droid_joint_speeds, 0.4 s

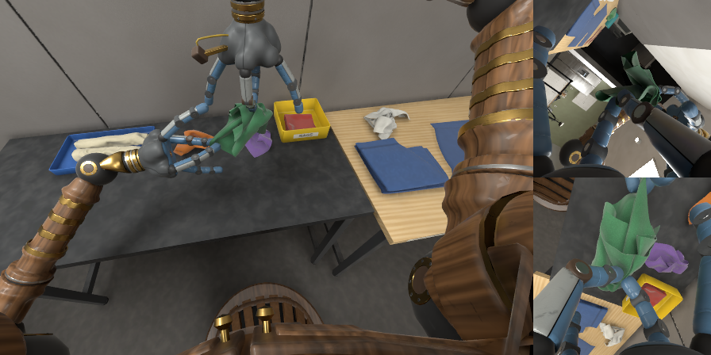R joints 36 111 -76 110 115 -95 96, 565 -57 334, 0 0 -100, 95 -31 0, 1, tips 0 -11 175, 116 0 177, 2 9 173, -116 0 177. L joints 82 49 -90 129 -62 47 36, 539 68 237, 17 -98 -3, 99 17 0, 0, tips 0 5 181, 116 0 177, 0 -12 183, -115 0 177. Torso joints 264. Base. Head -10 54. Camera 108 -11 648, 58 -10 -81, -17 -99 0

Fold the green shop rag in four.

[0.03, 0.00, -0.01, 0.02, 0.00, 0.03, 0.12, 1.00, 0.000, 0.000, 0.000, 0.000, 0.000, 0.000, 0.000, 0.000, 0.000, 0.000, 0.000, 0.000, -0.11, 0.30, 0.20, 0.05, 0.04, 0.05, 0.25, 1.00, 0.000, 0.000, 0.000, 0.000, 0.000, 0.000, 0.000, 0.000, 0.000, 0.000, 0.000, 0.000, 0.000, 0.000, 0.000, 0.000, 0.00, 0.00]
